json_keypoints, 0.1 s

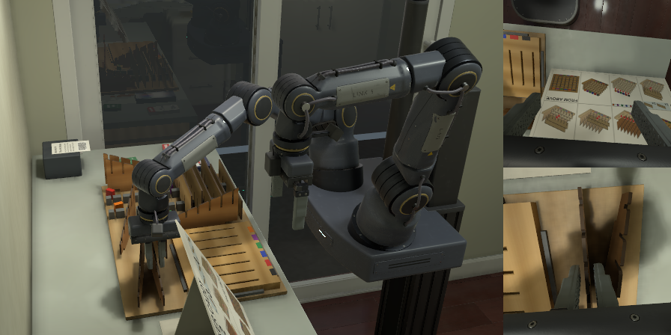R 608 87 78, 0 0 -100, 100 2 0, 16. L 388 332 346, 0 0 -100, 0 100 0, 110. Base. Camera 780 1313 987, -27 -84 -47, -96 29 4
{"right": {"points": [607.7, 86.3, 198.0, 589.9, 86.4, 78.0, 625.9, 87.0, 78.1]}, "left": {"points": [388.3, 332.1, 465.5, 388.1, 397.0, 345.4, 388.1, 267.0, 345.6]}, "base": [0.0, 0.0, 0.000]}

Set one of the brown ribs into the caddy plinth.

{"right": {"points": [607.7, 86.3, 198.4, 598.2, 86.7, 78.3, 618.2, 87.0, 78.4]}, "left": {"points": [388.6, 332.1, 465.4, 388.3, 397.0, 345.4, 388.3, 267.0, 345.5]}, "base": [0.0, -0.1, 0.000]}
